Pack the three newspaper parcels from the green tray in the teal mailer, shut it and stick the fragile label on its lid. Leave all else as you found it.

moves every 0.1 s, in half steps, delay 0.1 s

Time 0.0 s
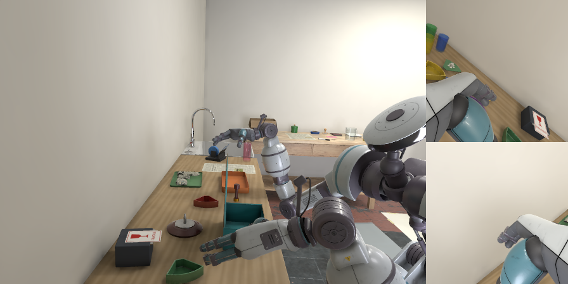C511 R521579624447533422417499556119t521486652i530630654m506630655e615668644 L518597423457548576581484556119t521513652i530370654m506370654e629663391

hold
Ri499500500m500498500
Ri497500500m500476498
Ri494500500m501446482
Ri493500499m502435454
Rm502455449
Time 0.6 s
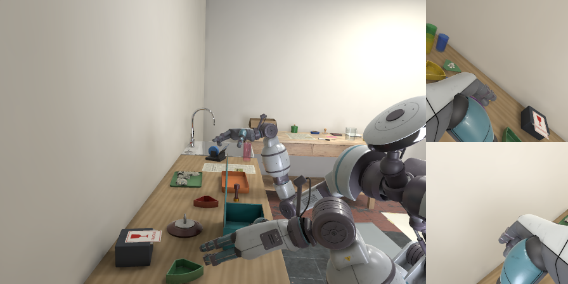C511 R521579624447533422417499556101t521486652i525629653m506586643e615668644 L518597423457548576581484556119t521513652i530370654m506370654e629663391

Rm502482466
Rm501495487
Rm500498492
hold
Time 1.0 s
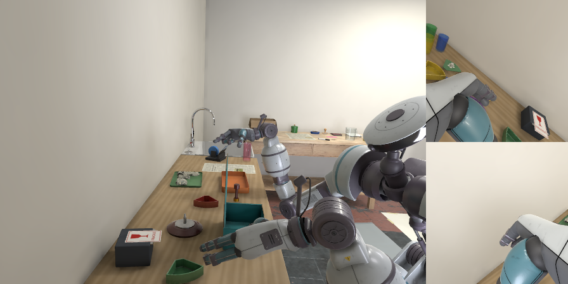C511 R521579624447533422417499556083t521486652i522626654m508554598e615668644 L518597423457548576581484556119t521513652i530370654m506370654e629663391

Rm500500496 Li499500500m500502500
Li497500500m500524498
Li494500500m500554482
Li493500499m502565454
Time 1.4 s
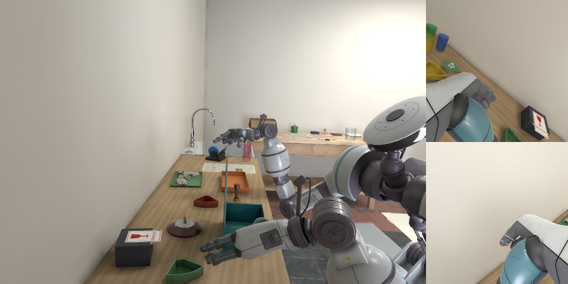C511 R521579624447533422417499556083t521486652i522626654m508554593e615668644 L518597423457548576581484556108t521514652i526370653m505400650e629663391

Lm503545449
Lm502518466
hold
Lm500502492
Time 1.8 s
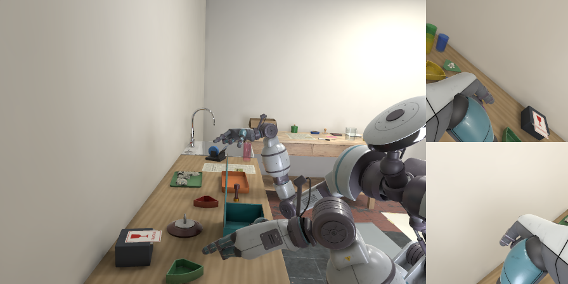C511 R521579624447533422417499556083t521486652i522626654m508554593e615668644 L518597423457548576581484556084t521514652i522374654m508445600e629663391

Lm500501494
R500496500 L500496500
R500490500e505488503 L500488500e502488499
R501480502e509478505 L501478502e503478500
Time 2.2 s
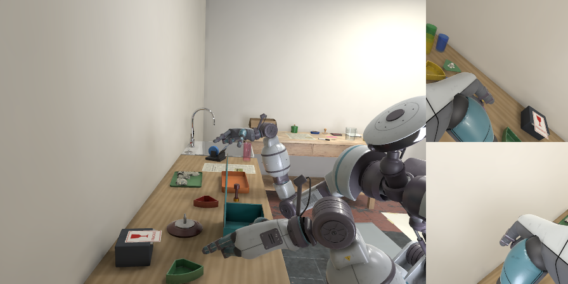C511 R521578624447533422417499556083t521486652i522626654m508554593e615668645 L518597423457548576581484556083t521514652i522374654m508446593e629662391

R503470500e509470505 L503468500e504468499
R503462500e507462505 L503462500e504462499
R500454500e504454507 L500452500e502454499
R500446500e502448512 L499446498e497448500
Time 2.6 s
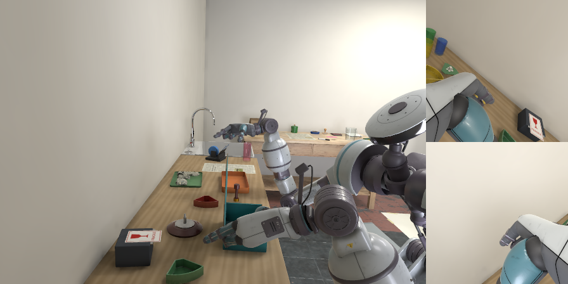C511 R521571624447533422417499556083t521486652i522626654m508554593e616662646 L518589423457548577581484556083t521514652i522374654m508446593e629656391

R500448500e502450509 L499448498498500501500e500450500
R500452500e501454504 L500452500e503452500
R500456500498500501500e503458500 L500456500e503456500
R500456500e501460502 L500456500e503456500
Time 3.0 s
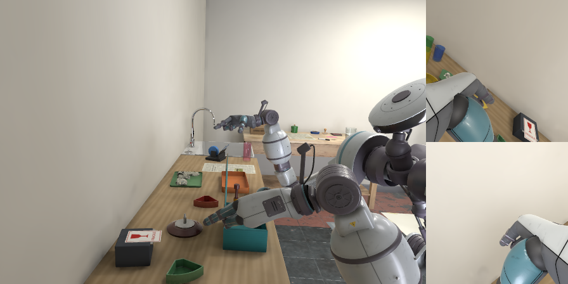C511 R521560624447533422417499556083t521486652i522626654m508554593e616651648 L518578423457548576582485556083t521514652i522374654m508446593e629645391

R500460500e503460500 L500460500e504458502
R500458500e501458502 L500458500e504456502
R501456502e501456502 L500454500e503454500
R501456502e500458500 L500454500e504454502
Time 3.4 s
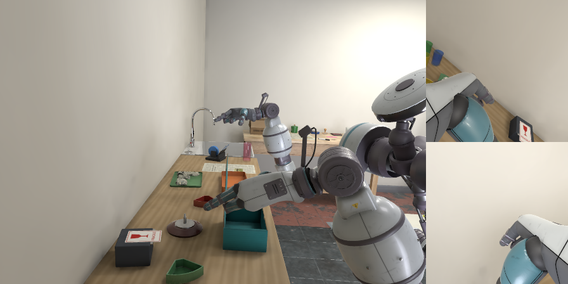C511 R521550624447532422417499556083t521486652i522626654m508554593e616642648 L518568423457548576582485556083t521514652i522374654m508446593e630635391

R500456500e500458500 L500456500e504454502
R500458500e502458499 L500458500e505456503
R502456499e502458499 L501456502e507454502
R503454500e502456499 L501452502e507452502
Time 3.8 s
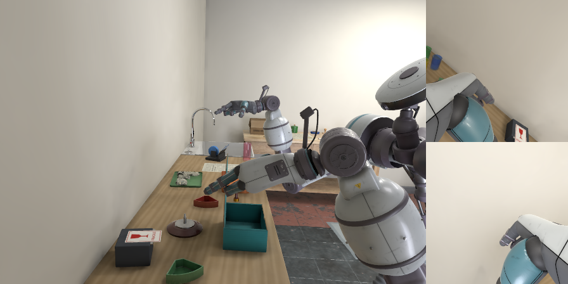C511 R521540624447532422417499556083t521486652i522626654m508554593e616630648 L518557423457548576582485556083t521514652i522374654m508446593e631622392

R501454502501500502500e502456499 L502452499e507450502
R501456502e502458496 L500456500e508452504
R500458500e502458496 L500456500e511452504
R500456500e502456496 L500454500e512452505
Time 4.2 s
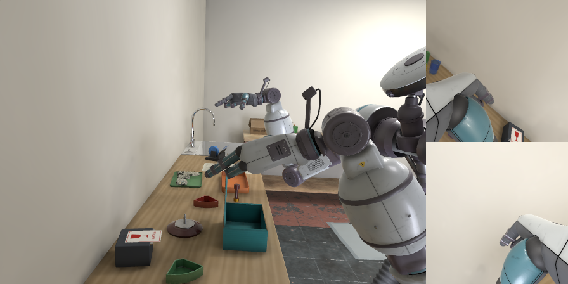C511 R522531624447532422417498556083t521486652i522626654m508554593e616623648 L518548423457548576582485556083t521514652i522374654m508446593e632614392

R500456500e502456496 L501456502500500503500e514450507
R500456500e503456495 L501456502e514450507
R500460500e506458495 L500462500e515450509
R500462500e508458494 L499464498e516448510
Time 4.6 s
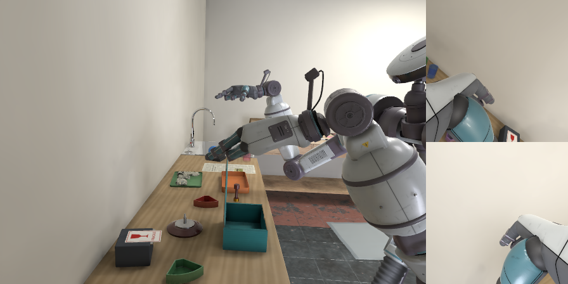C511 R521522624447532422417498556083t521486652i522626654m508554593e617613647 L518539423456548576582486556083t521514652i522374654m508446593e634603393

R500468500e508462491 L499470498500500497500e520450512
R499476498e511468488 L499480498e523456512
R496490498500500497500e509478492 Le519474510
R494500499e504490499 L496508498500498497500
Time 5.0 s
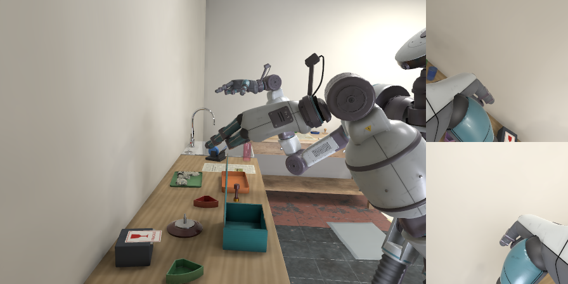C511 R521516624447532422417498556083t521486652i522626654m508554593e619605645 L518533423457548577582485555083t521514652i522374654m508446593e638593396

R494504499 L496512498
R497498500 L497500500500500500500
hold
hold
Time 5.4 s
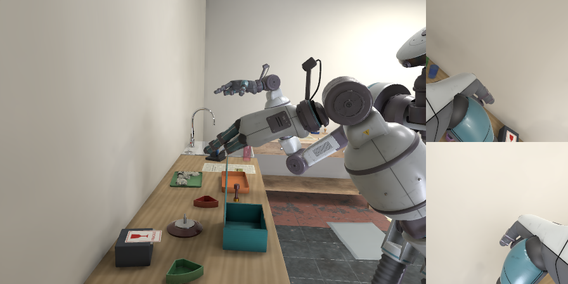C511 R520517623447533422417499556083t521486652i522626654m508554593e619604644 L517535423457548577581484556083t521514652i522374654m508446593e639592397

hold
B500498498
B499493492
R500500503 B497487485
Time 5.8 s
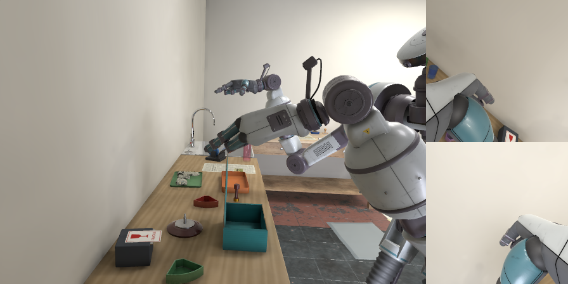C511 R521516624447533422417499556083t521486652i522626654m508554593e620604645 L517535424457548577582484555083t521514652i522374654m508446593e639592397

B496481479
B495475473
B494470468
B493467464
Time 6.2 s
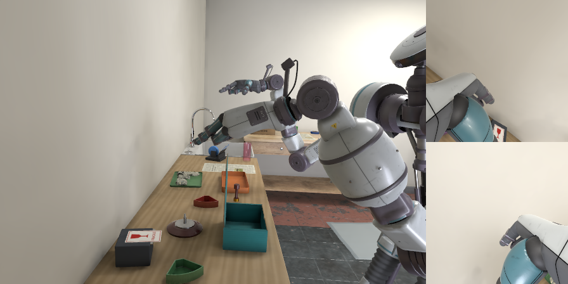C511 R527516645441533426421499562083t521486652i522626654m508554593e626604657 L509535445463548580585484550083t521514652i522374654m508446593e631592408

B492466462
B492465461
B492465461
B493467463
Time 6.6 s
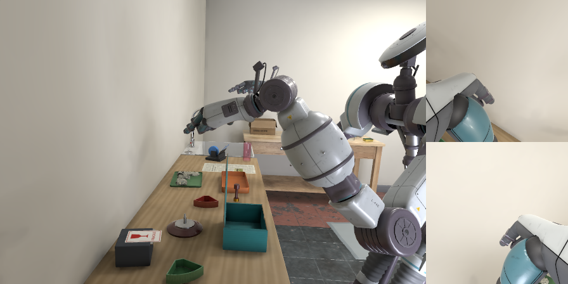C511 R540516679433532433429499570083t521486652i522626654m508554593e639604679 L500535483472548583590484540083t521514652i522374654m508446593e617592431

B493469465
B494472469
B495477474
L502498496 B497483481
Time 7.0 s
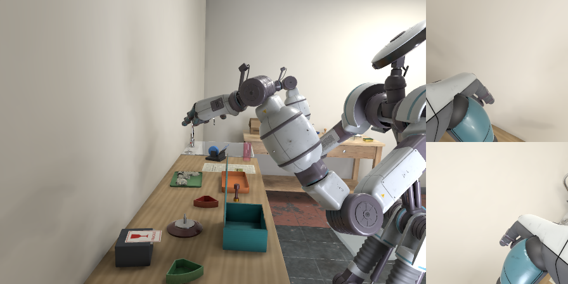C511 R555517708427532440436499577083t521486652i522626654m508554593e654604698 L495535516481548585594484530083t521514652i522374654m508446593e606592454

B498489487
B499495494
hold
hold
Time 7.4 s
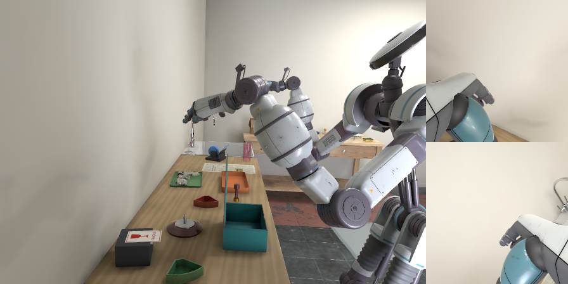C511 R561517717425532442439499579083t521486652i522626654m508554593e661604705 L495535527483548586595484527083t521514652i522374654m508446593e602592463

hold
hold
hold
R497504500507500499500t500502501i500502500 L500500497498510504500t500498501i500499500
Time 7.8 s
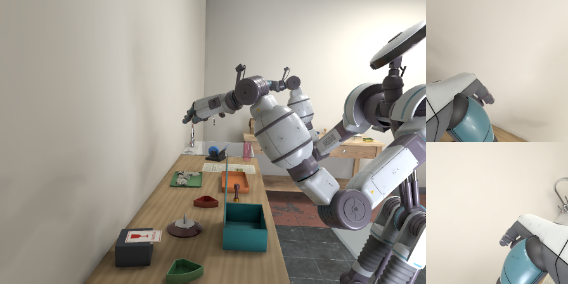C511 R560516715425532442439499579083t521486652i522626654m508554593e660604705 L495535526483548586595484527083t521514652i522374654m508446593e602592463

R492508494514500499500i500499500 L498502488498520510500t500496501i500504501m500500499
R484512487519500498500t500504501 L495504475497526513500t500487503i500514503m500500497
R480516485522500498500t500506502i500495502m500500499 L496506467499532514500t500498501i500502500m500499500
R473522483523500497500t500515503i500486503m500500497 L497506461498534517500t500498500i500500499m500500501
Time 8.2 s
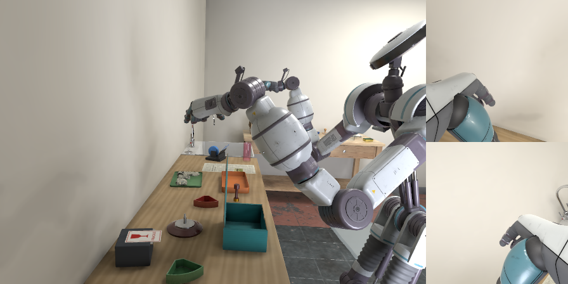C511 R558519714426539446439491578079t522490653i522624654m508554593e662604705 L495535523493549587599491513071t522506654i522383656m508446591e602592461

R470530483526500497500t500503500i500496500m500500501 L499508457498532517500t500498499i500499498
R466534481526498497500t500500499i500500499m500500501 L500508453498532517500t500493500i500503500
R464536478525498495500i500502499 L501510450500532518500t500496501i500505501m500500499
R458540475526498494500i500499500 L501512450500532518500t500504499i500502500m501500500
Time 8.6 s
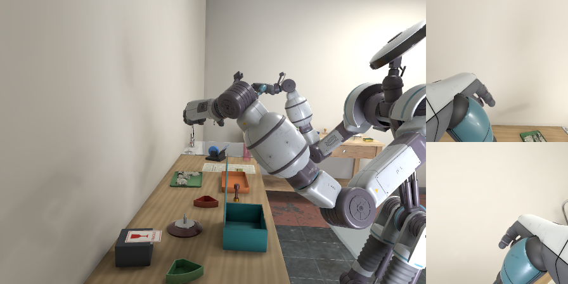C511 R551526711427551454437478575070t522496655i522618655m508554593e664604706 L495537514508551586599504488067t522502654i522383655m508446593e602589458

R456542474526498494500t500501499i500496500 L501514450498532520500t500501499i500503500m500500501
R454542476525498495500t500504500 L503512451499532521500t500496499i500502500m500500501
R454544476523498494500t500505500i500497500 L505512449501530520500t500492500i500504500
R453546474525498493500t499504500i499497500 L505514449499530521500t500490500
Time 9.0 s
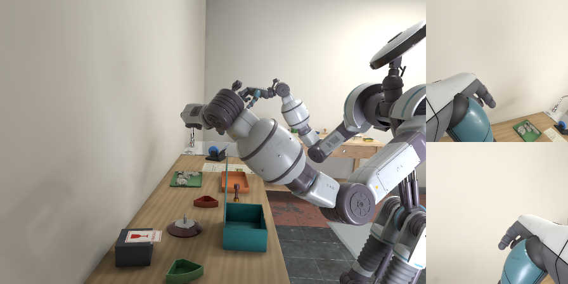C511 R542535706430562463435467569066t522498653i522614655m508554593e666603707 L496540503520553582592519466064t522501654i522387655m508446593e601585457

R452548472525498493500t499504500i499497500 L507516448501530523500t500491500i500503500
R450550471523496494500t500504500i500497500 L508516450501530523500t500498500i500503500
R449548472522496492500t500504500i500497500 L509516451501530523500t500498500i500503500
R450548474522496492500t500504500i500497500 L512514451499530524500t500498500i500503500
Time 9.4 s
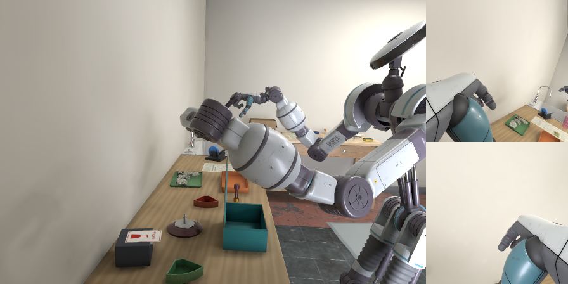C511 R532546700435571474431459560058t521503653i521610655m508554593e666601708 L499544492528557577578533447054t522493654i522391655m508446593e598579456

R450550474522496492500t500504500i500497500 L512516451499528524500t499496500i499504500
R449550472522494492500t500504500i500497500 L513516450499528524500t499494500
R449546472521494491500t500504500i500497500 L515516452500528526500t500496500i500504500e489454483
R450550474521494491500t500504500i500497500 L516516453500526526500t500494500e495452475
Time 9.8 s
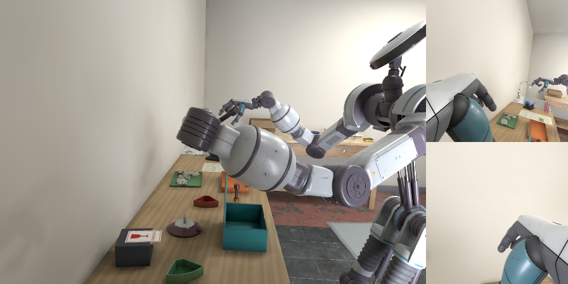C511 R521557695441579484427455551052t521508653i521607655m508554593e662598710 L502547481533562571558546433047t521488654i521395655m508446593e594571455

R450550474521494491500t500503499i500497498 L517520455500526526500t500497500i500504500e497452474
R448548475518494490500t500504497i500497496 L519518456499526527500t500497500i500504500e497452477
R448548475518492490500t500504494i500495492 L520518458499524527500t501496500i500505500e499454477
R450548477516492492500t501504493i501496492 L521518462499524527500t500493500i500505500e506452467
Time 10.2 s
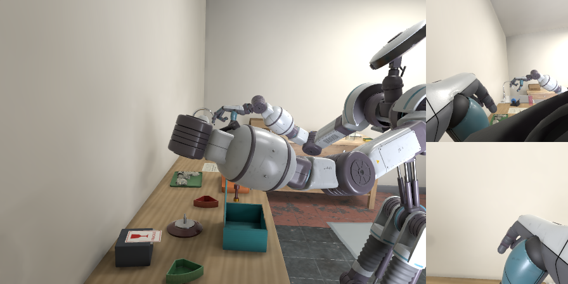C511 R510568690448585494421454540044t521513651i521602652m508554593e656594711 L506552471533569565534556424040t521483654i522400655m508446593e594562449

R454544478516492492500i501497493 L521514465499522527500t500496500i500505500e514446455
R455546477514492491500t501503494i501498496 L523518465499520524500t500497500i500505500e519448454
R455542477514492491500t500505497i500497500m500500499 L523516465499518524500t500496500i500506500e520448455
R454544478514490491500t500501497i500500498m500500501 L525518467499518527500i500505500e523450458
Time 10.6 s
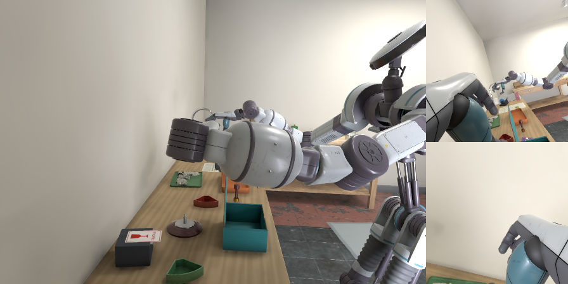C511 R500578685453589501416455530037t523518643i523597643m508554593e648592709 L510556464528575560510560421032t521478654i522407655m509446593e596551441

R451548478514488491500t500501499i500499499m501500500 L527522467497520528500t500499499e525456458
R448550478515488490500t500504500i500496499m500500498 L531524469497520531500t500493499i501509499m500500498e528466459
R448552478514488489500t500500498i500500499m500501500 L534526472497520531500t500498500i500501500m500500499e533482458
R448548478514486491500i500502499m500500501 L535522474497520531500t500499500i500499500e537492457
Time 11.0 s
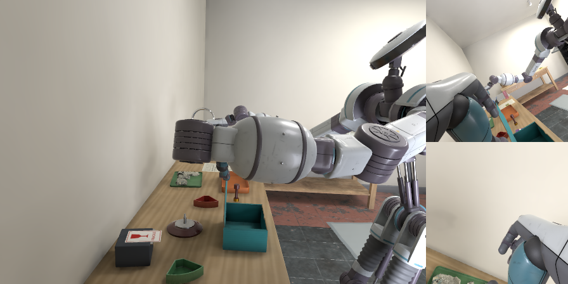C511 R490589680460591507410460518032t523522642i523594642m509554592e639592705 L516561456519581555485558420022t521473653i522414655m509446592e602542432

R448552478512484490500 L538524474494518531500m500500501e540502457
R447552479512484490500 L539522478494518531500e549506455
R446546482511482491500 L542518481494518533500
R451560481511480491500 L543528486493516532500
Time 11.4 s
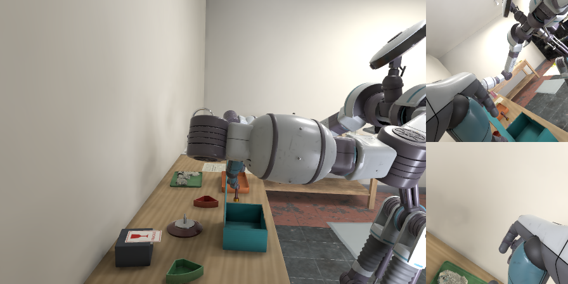C511 R479599676466593512406465503035t523520640i523597641m509554593e629591700 L523565451506586550461548421024t521473653i522411655m509446593e611542422

R450554484509480492500 L544522487493514532500
R452552485509480492500 L548522492490514532500
R453556484508478494500 L549526496490514532500
R456556487508478494500 L550524501488512533500
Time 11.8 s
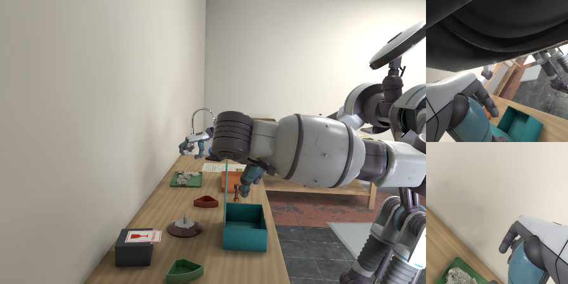C511 R468612672470595514405472486035t523520640i523597641m509554593e619590694 L532571449490589544443531424024t521473653i522411655m509446593e625544411

R460558492505480493500 L553526505487512531500e581494454
R468556495502484496500 L559526511486512530500e581490457
R473550496502488499500 L559524519486510527500e582490461
R483544498503492500500 L556526521489506522500
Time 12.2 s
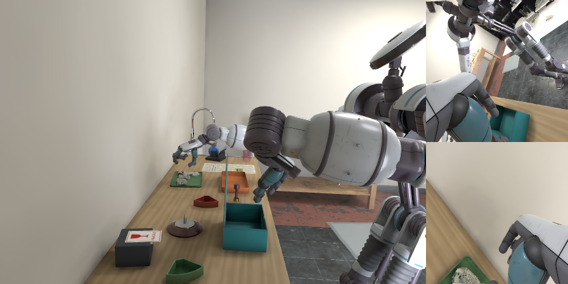C511 R460623670473595513407477473035t523520640i523597641m509554593e611588687 L543577450472589535432508427024t521473653i522411655m509446593e642543402

R489532499 L543518521
R496524501 L528514516
hold
R498504501 L501502502
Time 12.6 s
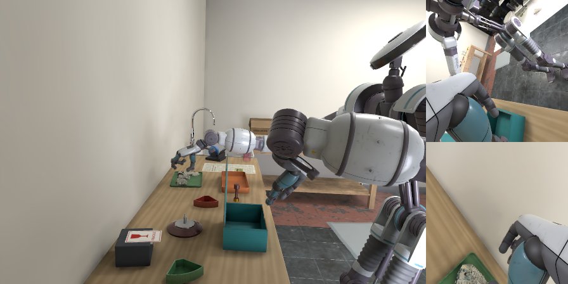C511 R458630670472595513407477470035t523520640i523597641m509554593e609589684 L551581454466588533430500428024t521473653i522411655m509446593e654542397

R498500501
hold
hold
hold
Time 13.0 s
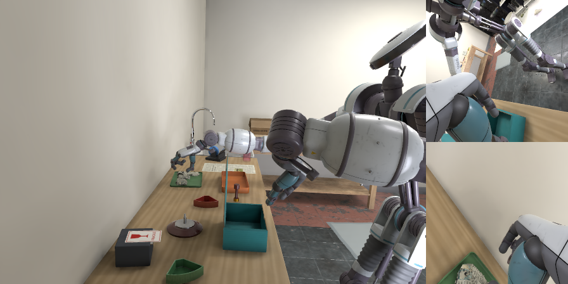C511 R458630670472595513407477470035t523520640i523597641m509554593e609590684 L551581454466588533430500428024t521473653i522411655m509446593e654543397

R499498498 L499500498
hold
R500500497
hold
hold
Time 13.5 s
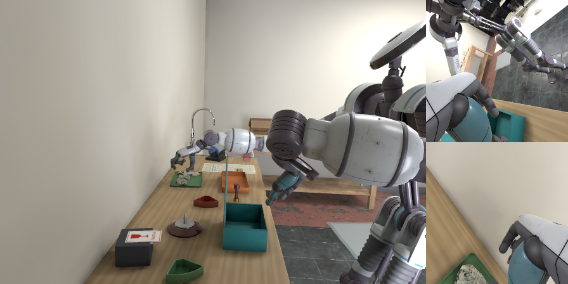C511 R458630670472595513407477470035t523520640i523597641m509554593e609590684 L551581454466588533430501428024t521473653i522411655m509446593e654543397

R500512503499504493500
R499528506499508486500
R498542504499510480500
R499550506498514476500
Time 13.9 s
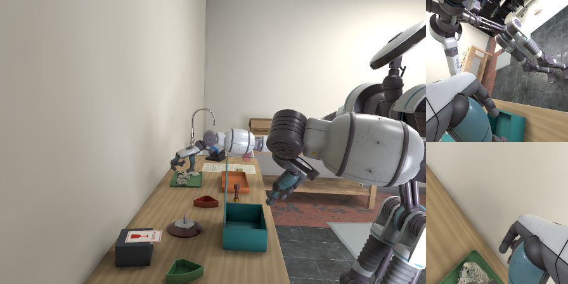C511 R458633670477596513406481473035t523520640i523597641m509554593e607589682 L551580454466588533430500428024t521473653i522411655m509446593e654543397

R499550506499514477500
R499546506500510482500 L502500499
R499536506500508487500
R499528506499504493500
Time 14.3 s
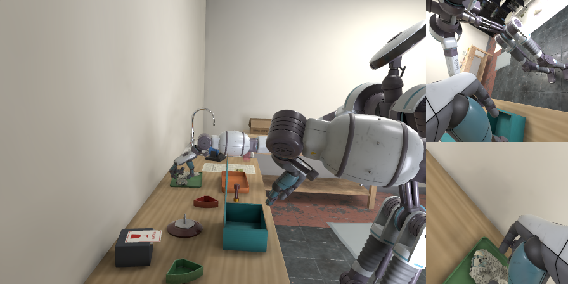C511 R459643672494599513402497481035t523520640i523597641m509554593e600587675 L551581454467588533430501428024t521473653i522411655m509446593e654543397

R500524503500502497500
R501522502
R500514500
hold
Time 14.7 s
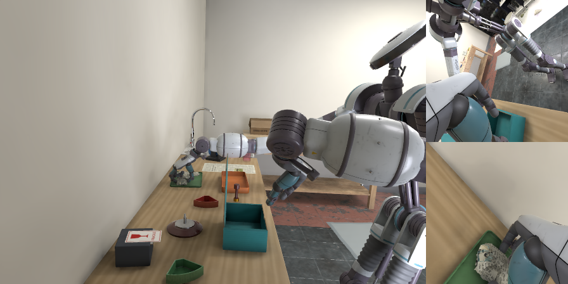C511 R459649672498599513401500483035t523520640i523597641m509554593e598587672 L551581454466588533430500428024t521473653i522411655m509446593e654543397

hold
hold
Rt501503495i501497495
Rt502505493i502495494
Ri501495495
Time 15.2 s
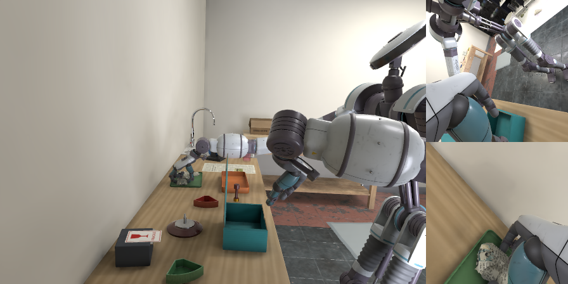C511 R459649672497599513401500483034t523521639i523595640m509554593e599587672 L551581454466588533430501428024t521473653i522411655m509446593e654543397

Rt500500502i500499500
Rt499502503i500498501m500500498 L500500500
R500500500m500500496
Rt500503499i500497498
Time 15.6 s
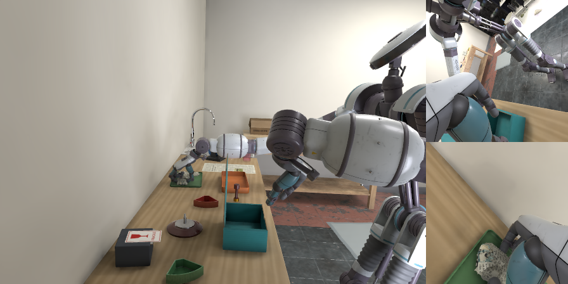C511 R459649672497599513401500483029t524523636i524592637m509554593e598587672 L551581454466588533430500428024t521473653i522411655m509446593e654543397

Rm500500497
Rm500500498
Rt501504499i501497499m500500498
Rt501505497i501495498m500500498
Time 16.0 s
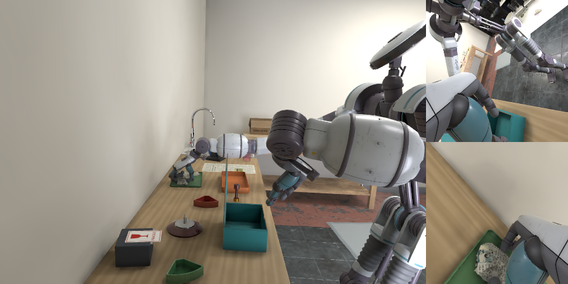C511 R459649672498599513401500483029t524524636i524592635m509554588e598587672 L551581454466588533430501428024t521473653i522411655m509446593e654543397

Rt501506497m500500497
hold
Rt500507498i501493498m500500498
hold
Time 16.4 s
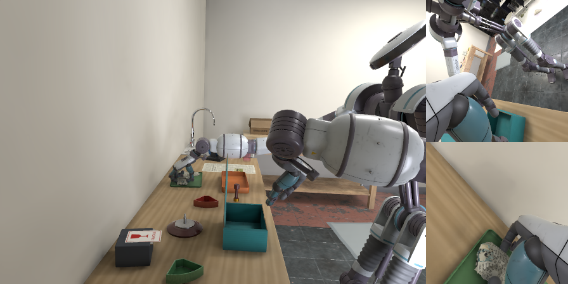C511 R459650672498599513401500483029t524524635i525592635m509554585e598587672 L551581454466588533430501428024t521473653i522411655m509446593e654543397

Rt500508498i501492498m500500498
hold
R500498500t500509498i501491498m500501498
R500490500
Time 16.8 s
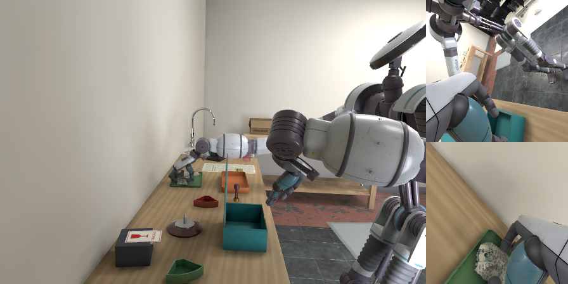C511 R459649672497599513401500483029t524524635i525592635m509555583e598587672 L551581454466588533430500428024t521473653i522411655m509446593e654543397

R500480500t501510497i501490497m500501498
R500466500
R503450500500498500500t501511496i501490497m500500498
R509434498499494506500
